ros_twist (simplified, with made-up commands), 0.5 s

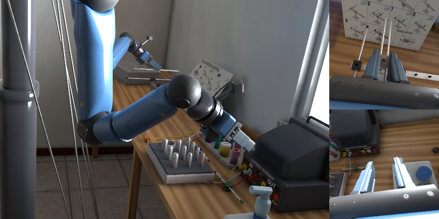R 428 -438 284, 82 7 -57, 9 -100 0, 40. L 521 608 233, 81 0 -59, 0 -100 0, 21. Base. Camera -41 -1144 610, 32 89 -31, 95 -30 12

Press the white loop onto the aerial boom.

right_twist: {linear: {x: 0.000, y: 0.000, z: 0.000}, angular: {x: 0.00, y: 0.00, z: 0.00}}
right_gripper: {position: 0.040}
left_twist: {linear: {x: 0.001, y: -0.001, z: -0.080}, angular: {x: 0.00, y: 0.00, z: 0.00}}
left_gripper: {position: 0.000}
cmd_vel: {linear: {x: 0.000, y: 0.001}, angular: {z: 0.001}}
